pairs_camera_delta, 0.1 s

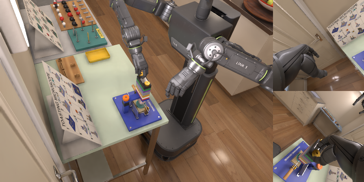R 24 -87 1120, -8 63 77, 51 69 -51, 18, tips 12 24 104, 20 55 105, 5 55 104, -8 34 51, -18 33 46. L 142 5 828, -6 64 76, 84 -38 39, 33, tips 13 -8 105, 12 -70 105, 5 -37 62, -9 -34 56, -18 -33 50. Base. Camera 1046, 6 -64 -76

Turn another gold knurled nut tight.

R: position x=+1 y=-1 z=+0 rotation rx=-2.8 ry=+19.7 rz=+22.7 grip=-15 thumb thumb_x=+2 thumb_y=+15 thumb_z=-5 index index_x=-1 index_y=-8 index_z=-3 middle middle_x=+0 middle_y=-5 middle_z=-2 ring ring_x=-1 ring_y=+0 ring_z=-2 little little_x=+0 little_y=+0 little_z=-2 | L: position x=+0 y=+1 z=+0 grip=-1 thumb thumb_x=+0 thumb_y=+0 thumb_z=+0 index index_x=+0 index_y=+0 index_z=+0 middle middle_x=+0 middle_y=+0 middle_z=+0 ring ring_x=+0 ring_y=+0 ring_z=+0 little little_x=+1 little_y=+0 little_z=-1 | base forward=+0 left=+0 turn_left=+0.0
